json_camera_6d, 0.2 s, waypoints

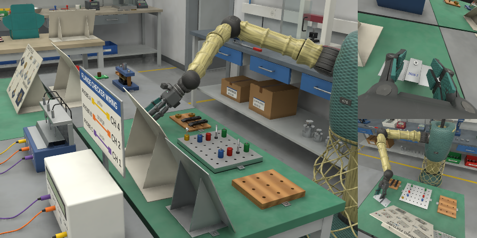R -122 -25 1893, -76 65 5, -23 -34 91, 61. Camera 753, 1 -93 -37
{"arm": {"position": [-0.122, -0.025, 1.893], "rotation": [-0.607, -0.682, -0.408, -0.229, -0.342, 0.912], "gripper": 0.061}}

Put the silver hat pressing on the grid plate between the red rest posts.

{"arm": {"position": [-0.127, -0.015, 1.896], "rotation": [-0.607, -0.682, -0.408, -0.229, -0.342, 0.912], "gripper": 0.061}}
